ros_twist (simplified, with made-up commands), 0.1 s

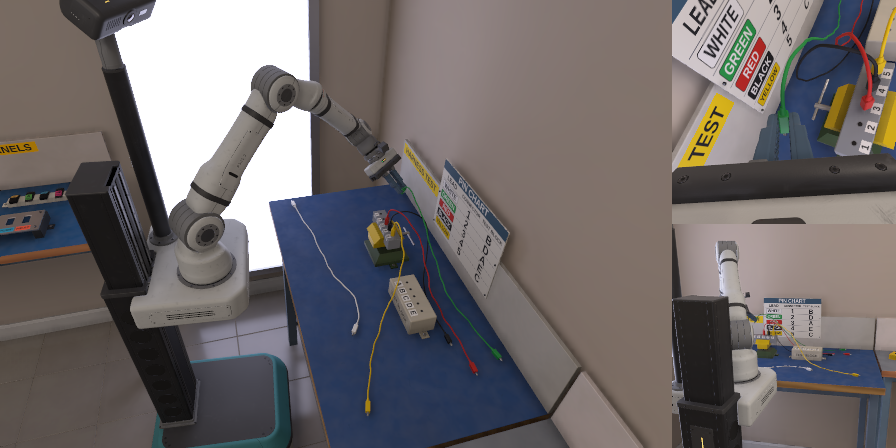R 669 196 201, 57 -48 -66, -79 -54 -29, 10. Base. Camera 274 -946 1047, 12 75 -64, 99 -15 2

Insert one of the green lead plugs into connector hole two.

twist: {linear: {x: -0.099, y: -0.053, z: 0.001}, angular: {x: -0.68, y: -0.04, z: 0.24}}
gripper: {position: 0.000}
cmd_vel: {linear: {x: 0.000, y: 0.000}, angular: {z: 0.00}}
